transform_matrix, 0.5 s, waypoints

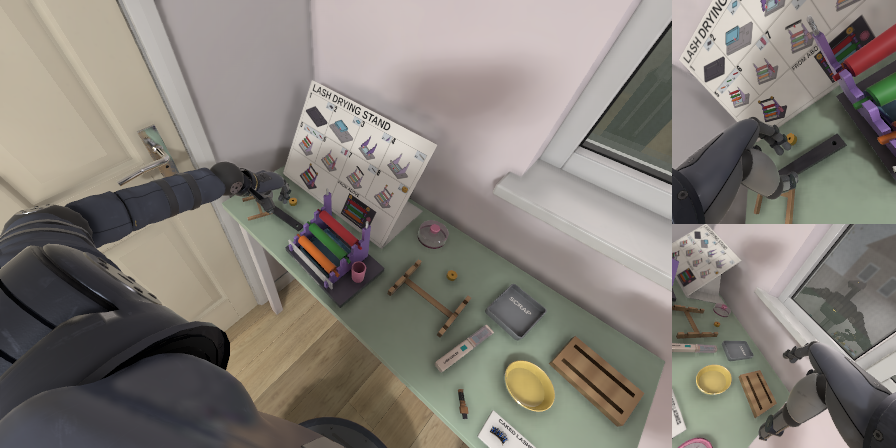R 378 -329 228, 32 12 -94, 88 32 34, 96, tips 15 -12 123, 24 105 125, 7 107 126, -10 40 65, -21 39 60. L 519 503 51, 8 8 -99, -99 8 -7, 33, tips 15 -23 124, 24 -71 125, 7 -71 125, -10 -40 66, -22 -39 60. Base. Head 33 51. Camera 114 41 703, 52 34 -78, 54 -84 0
right matrix: -0.341 0.883 0.322 0.378 0.940 0.321 0.117 -0.329 0.000 0.343 -0.939 0.228; gripper: 0.096; thumb: 0.015 -0.012 0.123; index: 0.024 0.105 0.125; middle: 0.007 0.107 0.126; ring: -0.010 0.040 0.065; little: -0.021 0.039 0.060
left matrix: -0.074 -0.994 0.082 0.519 -0.993 0.080 0.084 0.503 -0.090 -0.075 -0.993 0.051; gripper: 0.033; thumb: 0.015 -0.023 0.124; index: 0.024 -0.071 0.125; middle: 0.007 -0.071 0.125; ring: -0.010 -0.040 0.066; little: -0.022 -0.039 0.060
base: 0.000 0.000 0.000
head: 0.575 0.898

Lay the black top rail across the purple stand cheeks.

right index: 0.024 0.106 0.124; little: -0.021 0.039 0.059
left matrix: -0.082 -0.994 0.075 0.519 -0.993 0.088 0.080 0.502 -0.086 -0.067 -0.994 0.018; thumb: 0.015 -0.023 0.125; little: -0.021 -0.039 0.059
head: 0.572 0.899
